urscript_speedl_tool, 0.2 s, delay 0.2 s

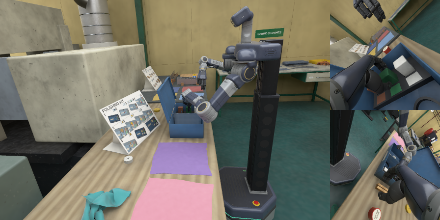R 294 411 1572, -9 100 2, -18 0 -98, 37, tips 15 20 124, 24 73 125, 6 73 125, -10 40 66, -21 39 59. L 153 534 1427, -5 95 32, -18 30 -94, 35, tips 14 -20 124, 24 -71 125, 6 -71 126, -11 -43 56, -22 -42 51. Base. Camera 603, -3 35 94, 100 8 0

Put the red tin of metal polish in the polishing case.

speedl(in_tool([0.000, 0.000, 0.000, 0.00, 0.00, 0.00]), a=5) # right
rq_move(155) # right
set_thumb([0.000, 0.000, 0.000]) # right
set_index([0.000, 0.000, 0.000]) # right
set_middle([0.000, 0.000, 0.000]) # right
set_ring([0.000, 0.000, 0.000]) # right
set_little([0.000, 0.000, 0.000]) # right
speedl(in_tool([-0.012, -0.035, -0.106, 0.00, 0.00, 0.00]), a=5) # left
rq_move(160) # left
set_thumb([0.000, 0.000, 0.000]) # left
set_index([0.000, 0.000, 0.000]) # left
set_middle([0.000, 0.000, 0.000]) # left
set_ring([0.000, 0.000, 0.000]) # left
set_little([0.000, 0.000, 0.000]) # left
set_base([0.000, 0.000, 0.00])
